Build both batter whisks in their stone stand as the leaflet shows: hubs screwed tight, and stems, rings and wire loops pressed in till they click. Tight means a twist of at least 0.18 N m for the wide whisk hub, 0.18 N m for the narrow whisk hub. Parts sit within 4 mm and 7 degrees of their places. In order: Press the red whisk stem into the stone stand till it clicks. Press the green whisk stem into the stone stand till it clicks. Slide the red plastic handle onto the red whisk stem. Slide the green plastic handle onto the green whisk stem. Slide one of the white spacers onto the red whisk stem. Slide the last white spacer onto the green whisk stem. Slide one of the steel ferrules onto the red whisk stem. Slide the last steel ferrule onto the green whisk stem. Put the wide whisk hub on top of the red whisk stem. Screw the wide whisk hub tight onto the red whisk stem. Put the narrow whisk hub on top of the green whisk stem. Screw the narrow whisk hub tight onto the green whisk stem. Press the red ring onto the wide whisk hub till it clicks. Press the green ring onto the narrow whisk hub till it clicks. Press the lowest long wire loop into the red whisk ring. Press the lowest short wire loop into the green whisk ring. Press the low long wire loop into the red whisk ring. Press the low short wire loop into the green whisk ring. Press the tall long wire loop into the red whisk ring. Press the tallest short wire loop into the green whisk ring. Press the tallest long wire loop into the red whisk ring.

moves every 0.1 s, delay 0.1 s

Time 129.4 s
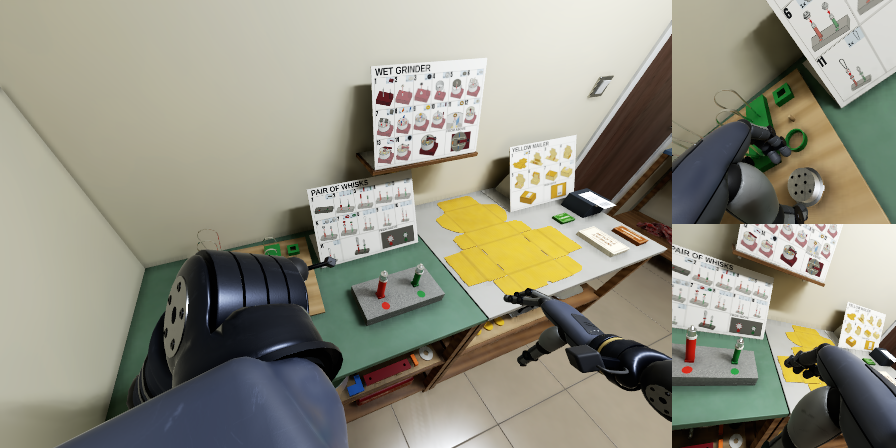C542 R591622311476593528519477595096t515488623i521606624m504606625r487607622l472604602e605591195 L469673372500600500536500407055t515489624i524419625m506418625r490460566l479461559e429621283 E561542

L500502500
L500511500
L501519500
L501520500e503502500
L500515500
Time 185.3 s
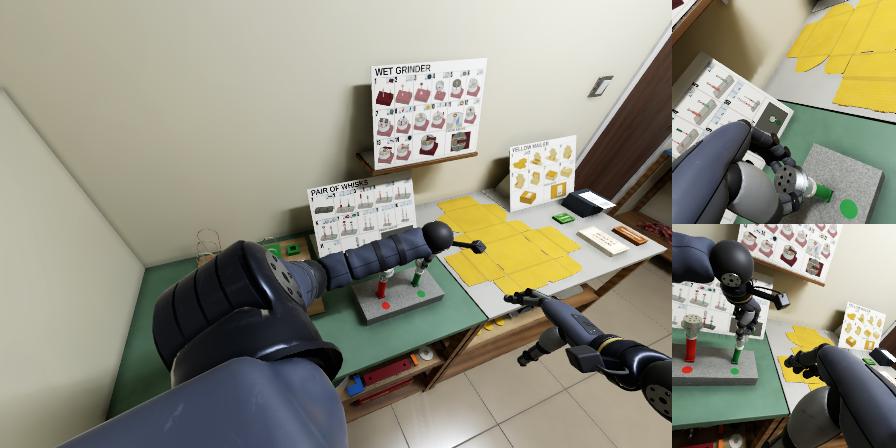C542 R591622311476593528519477595096t515488623i521606624m504606625r487607622l472604602e605590195 L568650378500600500468500405023t516474624i523436625m505435625r490460560l479460554e484617335 E561542

L499500501500538500500l500499498
L499500501500538499500t502464485i498519493
L499500501499539499500r500499499l500499499
L499500501499539500500
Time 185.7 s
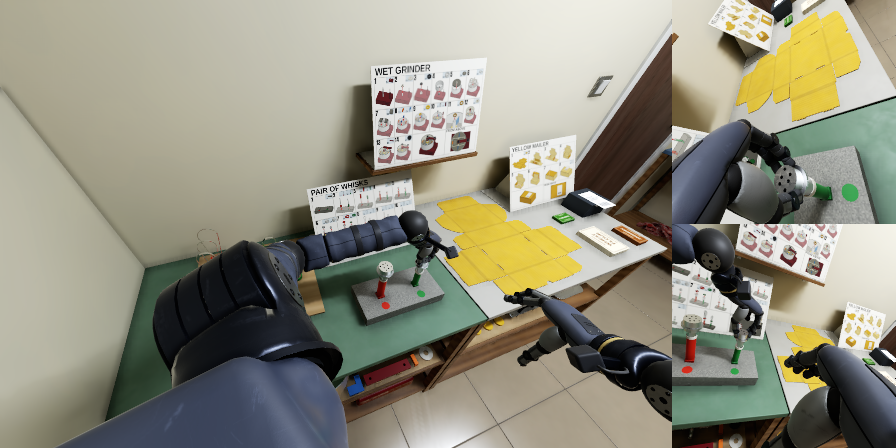C542 R591622311476593528519477595096t515488623i521606624m504606625r487607622l472604602e605590195 L567650378500600500421500439023t516474624i524436625m505436625r490459557l478459552e471609343 E561542

L500500502500538500500
L500500502500538499500r499499499
L500500502500538499500
L500500502500538499500
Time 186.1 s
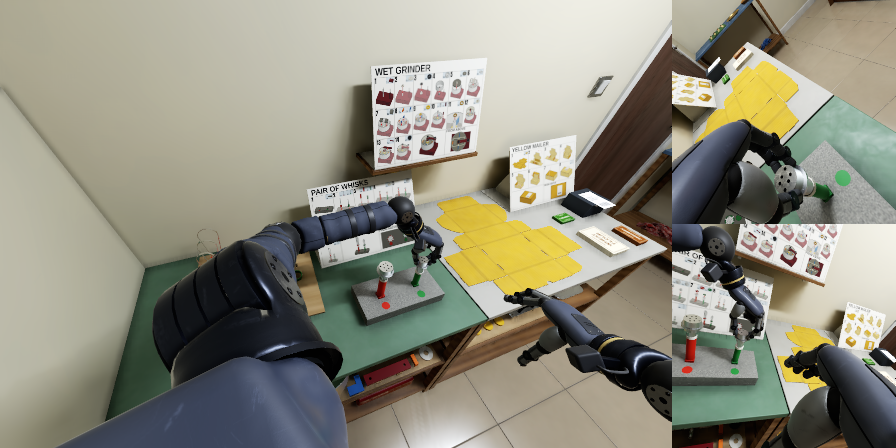C542 R591622311476593528519477595096t515488623i521606624m504606625r487607622l472604602e605590195 L567650378500600500400500492023t516474624i524437625m505436625r490458556l478458551e469601349 E561542

L500500502499539500500
L500499503500539500500
L501499502500536500500
L501499502500523500500t500465486r500499499
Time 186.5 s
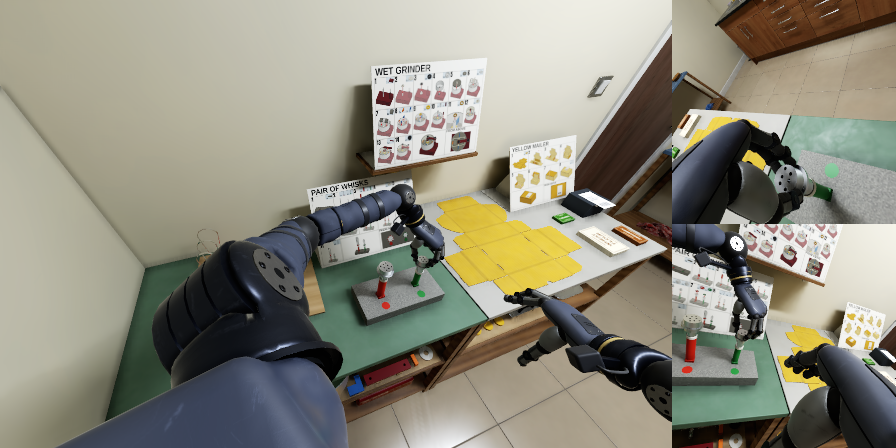C542 R591622311476593528519477595096t515488623i521606624m504606625r487607622l472604602e605590195 L567650378500600500412500548023t517474624i524436625m505436625r490458556l478458551e479599351 E561542

hold
hold
hold
L501499502500515500500
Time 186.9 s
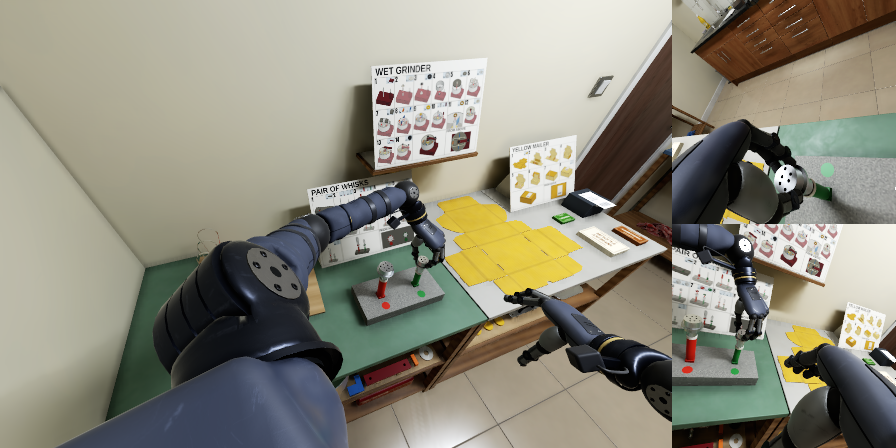C542 R591622311476593528519477595096t515488623i521606624m504606625r487607622l472604602e605590195 L567650378500600500420500559023t516474624i524436625m505435625r490457556l478458551e486598351 E561542

L501500503500530500500
L502500503500536500500
L502499502501534500500
L502499502500521500500
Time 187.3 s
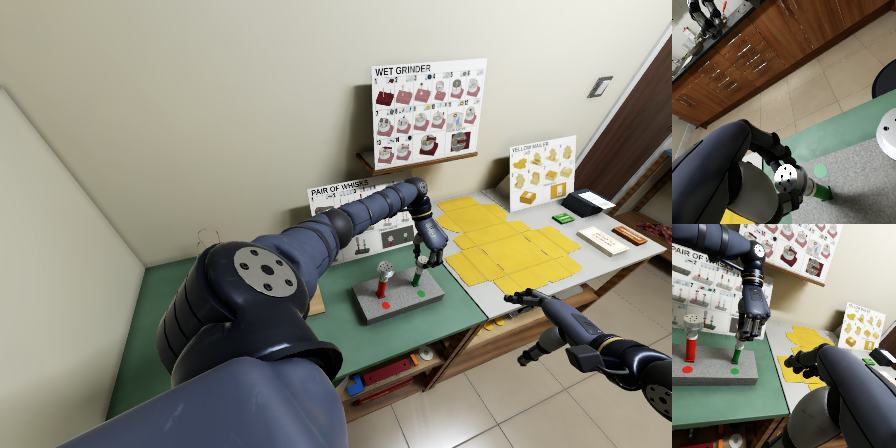C542 R591622311476593528519477595096t515488623i521606624m504606625r487607622l472604602e605590195 L567650378500600500451500587023t516474624i525436625m505435625r490457556l478458551e498594351 E561542

L502499502500508500500
hold
hold
Lt499473491i497515495m500513495
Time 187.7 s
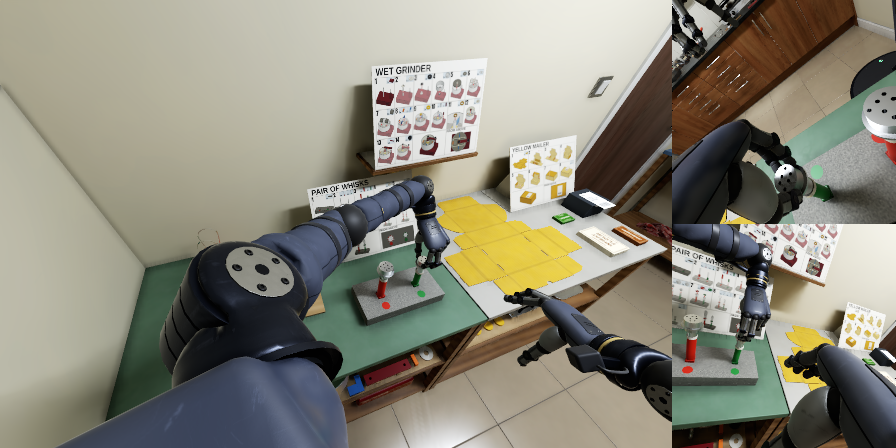C542 R591622311476593528519477595096t515488623i521606624m504606625r487607622l472604602e605590195 L567650378500600500462500593023t516474624i525436626m505435625r490457556l478458551e506590351 E561542

Lt499491498i499505499m500505499
Lt500501500i500499500m500499500
Lt500502500i500498500m500498500
Lt499503500i500497500m500497500
Lt499504500i500497500m500496500
Lt499509500i499489499m500489500r500502504l501502503
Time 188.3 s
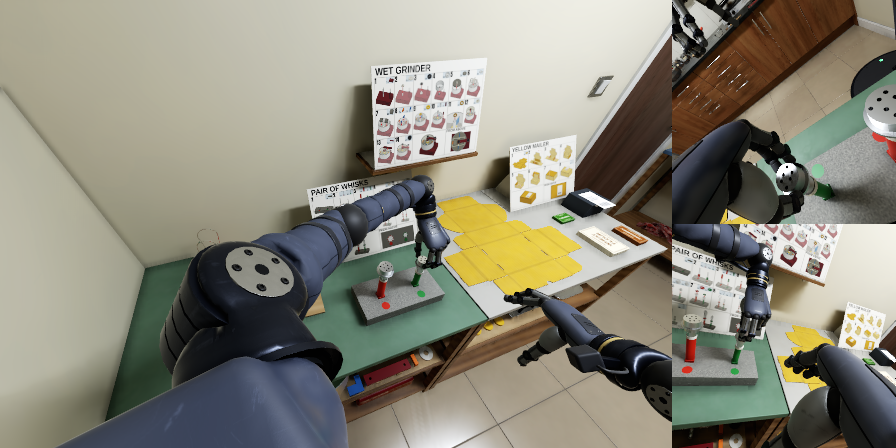C542 R591622311476593528519477595096t515488623i521606624m504606625r487607622l472604602e605590194 L567650378501600500462500593029t516476624i525432626m505433626r490457556l478458551e506590350 E561542

Li499488499m501491500r500501504l500501502
Lt499505500i499492499r500502507l501502505
Li499499500l500501504
L500500500500497500500i500502500r500500504l500501502
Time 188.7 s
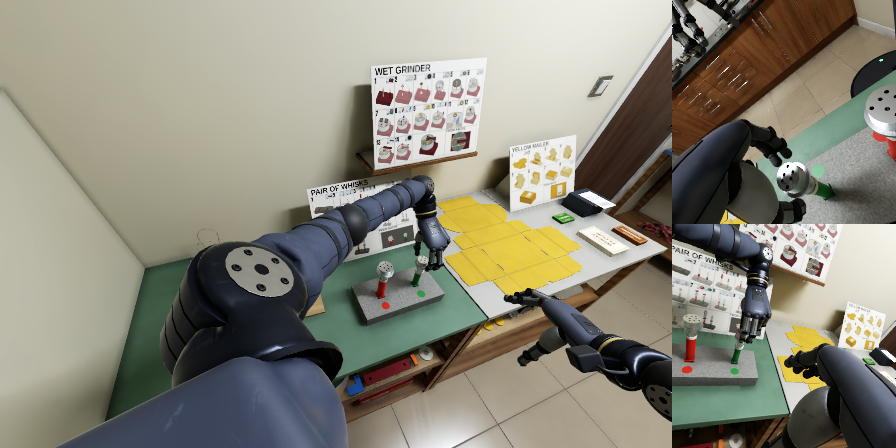C542 R591622311476593528519477595096t515488623i521606624m504606625r487607622l472604602e605590194 L567650378500600500462500593048t515484624i524421625m506423626r490459560l478460554e506590350 E561542

L500500500500480500500t500499500r500500502l500500502
L499500500500462500500r500500502
L498500500500454500500r500500502l501501502
L498499500500452500500r500500502l501500502
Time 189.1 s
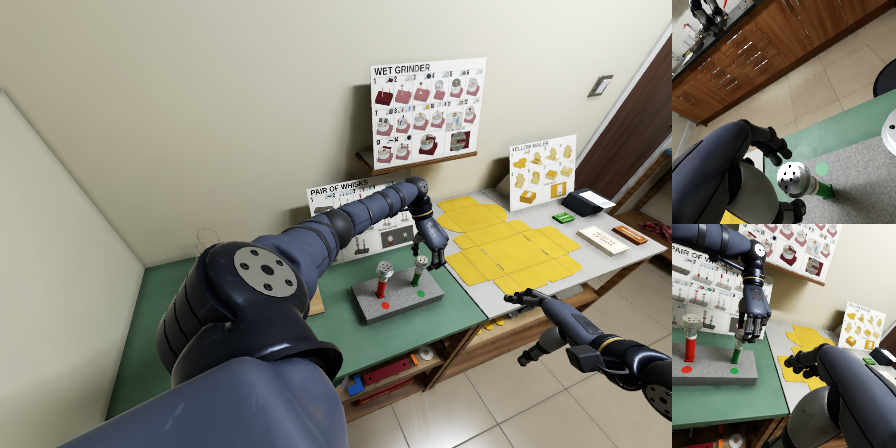C542 R590622311476593528519477595096t515488623i521606624m504606625r487607622l472604602e605590194 L567650378500600501437499578047t515484624i524423625m506422626r490459564l478461557e494595351 E561542

L500499500500452499500
L501499499500452499500
L501500498499453499500e469511491
L501500498500454499500e484523481
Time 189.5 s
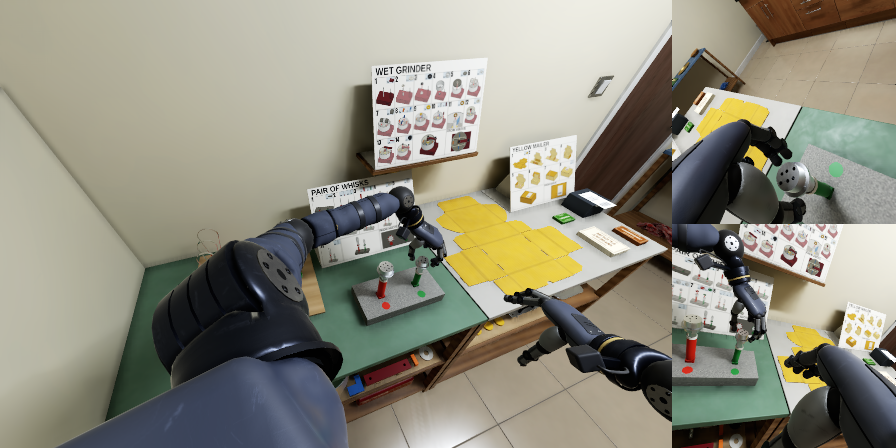C542 R591622311476593528519477595096t515488623i521606624m504606625r487607622l472604602e605590194 L567650379499600500401499517046t515484624i524423625m506422626r490459566l479461559e474600350 E561542

L500500499500454500500
L500500500500453500500e503524479
L501500501501452500500
L501501500500452501500
